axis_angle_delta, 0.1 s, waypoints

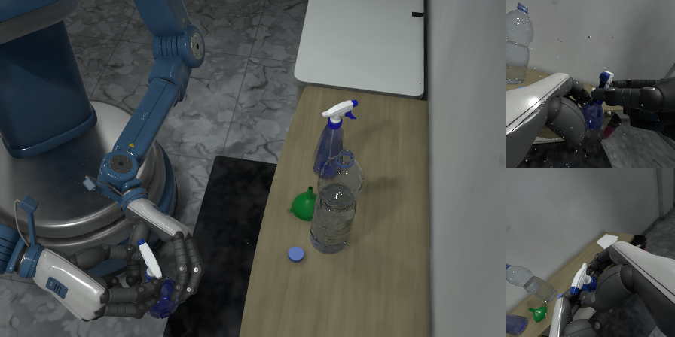R 703 -32 196, 5 89 -46, 99 -9 -7, 41, tips 22 37 176, 34 98 177, 8 101 177, -14 58 86, -30 57 78. L 716 -27 118, 72 -54 -44, -67 -71 -23, 66, tips 21 -21 177, 30 -107 178, 6 -110 178, -17 -105 172, -39 -106 155. Camera 1229 -154 1151, -51 35 -79, 57 82 0

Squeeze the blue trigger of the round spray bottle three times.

right position: 0.3 0.0 -0.1; rotation: -0.74 0.61 -0.28 0.1; gripper: 2.6; thumb: 0.2 2.0 -0.5; index: -0.2 -1.2 -0.3; middle: 0.0 -1.0 -0.3; ring: 0.0 0.1 -0.4; little: 0.0 0.1 -0.2
left position: 0.0 0.0 0.1; rotation: -0.27 -0.96 0.00 0.5; gripper: 5.1; thumb: 0.4 -4.1 -0.9; index: -0.1 2.1 -0.4; middle: 0.1 1.4 -0.4; ring: 0.1 0.5 -0.1; little: 0.0 -0.1 0.0
